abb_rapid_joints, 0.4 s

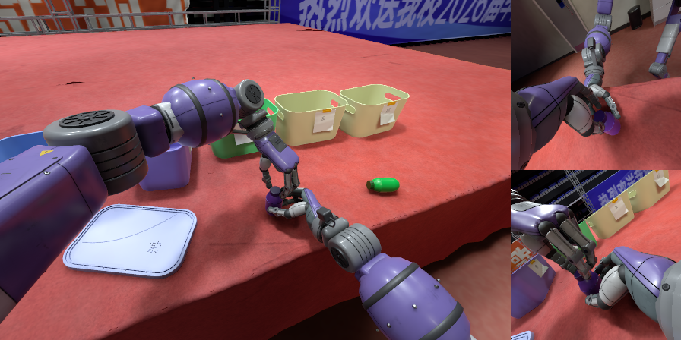R joints 59 22 -48 91 -152 24 -96, 589 64 42, 16 91 -39, 99 -17 1, 37, tips 14 19 124, 21 71 125, 5 71 125, -13 66 121. L joints 112 20 -86 50 120 -82 -85, 589 66 93, 0 0 -100, 35 94 0, 25, tips 13 -25 125, 24 -68 126, 6 -62 124, -10 -43 56. Torso joints 386. Camera 183 20 477, 76 19 -63, 24 -97 0
T_ROB_R: MoveAbsJ [58.9,22.1,-47.9,91.2,-152.3,23.8,-96.0], vmax, fine, tool0;
T_ROB_R: g_MoveTo 37.1;
T_ROB_R: Set_thumb [14.3,19.0,124.1];
T_ROB_R: Set_index [21.3,70.8,125.2];
T_ROB_R: Set_middle [4.7,71.4,125.2];
T_ROB_R: Set_ring [-12.6,66.2,121.3];
T_ROB_L: MoveAbsJ [112.0,20.4,-86.1,49.9,120.4,-81.6,-85.1], vmax, fine, tool0;
T_ROB_L: g_MoveTo 25.1;
T_ROB_L: Set_thumb [13.3,-25.2,124.5];
T_ROB_L: Set_index [24.0,-68.3,126.0];
T_ROB_L: Set_middle [5.6,-62.3,123.7];
T_ROB_L: Set_ring [-9.9,-43.2,55.7];
Set_torso [386.3];

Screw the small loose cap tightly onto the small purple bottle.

T_ROB_R: MoveAbsJ [58.9,22.0,-48.2,90.5,-152.1,23.8,-96.1], vmax, fine, tool0;
T_ROB_R: g_MoveTo 22.3;
T_ROB_R: Set_thumb [16.1,59.1,110.0];
T_ROB_R: Set_index [20.1,49.4,118.3];
T_ROB_R: Set_middle [4.8,59.8,122.0];
T_ROB_R: Set_ring [-11.6,60.6,119.6];
T_ROB_L: MoveAbsJ [114.5,35.5,-93.1,79.9,106.1,-50.6,-32.7], vmax, fine, tool0;
T_ROB_L: g_MoveTo 31.5;
T_ROB_L: Set_thumb [15.5,-23.6,124.5];
T_ROB_L: Set_index [24.1,-70.2,126.0];
T_ROB_L: Set_middle [6.7,-69.8,125.5];
T_ROB_L: Set_ring [-9.8,-40.1,65.2];
